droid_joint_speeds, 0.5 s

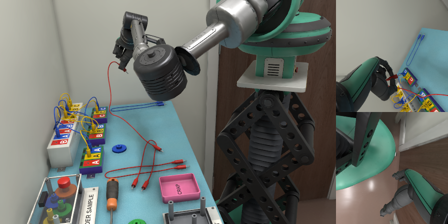R joints -3 21 -68 34 20 -20 51, -21 -271 450, -68 -6 -73, 73 -6 -68, 96, tips 15 -12 123, 21 106 124, 4 106 125, -13 107 122, -28 104 102. L joints 44 52 -48 120 50 -61 -19, 493 130 1034, 44 19 -88, -41 91 -1, 1, tips 18 -34 106, 20 -55 108, 7 -45 63, -10 -43 56, -22 -42 51. Torso joints 350. Base. Camera -103 953 1319, 40 -81 -42, -90 -43 -3

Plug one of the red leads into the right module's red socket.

[0.00, 0.00, 0.00, 0.00, 0.00, 0.00, 0.00, 0.00, 0.000, 0.000, 0.000, 0.000, 0.000, 0.000, 0.000, 0.000, 0.000, 0.000, 0.000, 0.000, 0.000, 0.000, 0.000, -0.15, -0.45, -0.16, -0.84, -1.04, 0.79, -0.14, 1.00, 0.000, 0.000, 0.000, 0.000, 0.000, 0.000, 0.000, 0.000, 0.000, 0.000, 0.000, 0.000, 0.000, 0.000, 0.000, 0.000, 0.000, 0.000, 0.000]
